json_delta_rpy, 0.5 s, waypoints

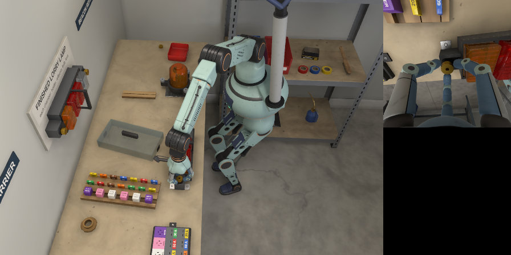R 414 481 72, 0 0 -100, -78 -62 0, 30, tips 0 -23 146, 20 12 146, -20 12 147. Base. Camera 539 1276 1323, -14 -64 -76, -98 22 0

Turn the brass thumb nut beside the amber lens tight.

{"arm": {"position": {"x": 0.1, "y": -0.4, "z": -0.2}, "rotation": {"roll": 0.0, "pitch": 0.0, "yaw": -0.1}, "grip": 0.06, "thumb": {"thumb_x": 0.0, "thumb_y": 6.1, "thumb_z": 0.0}, "index": {"index_x": -5.9, "index_y": -4.1, "index_z": 0.9}, "middle": {"middle_x": 5.7, "middle_y": -3.5, "middle_z": 0.1}}, "base": {"forward": 0.0, "left": -0.5, "turn_left": 0.0}}
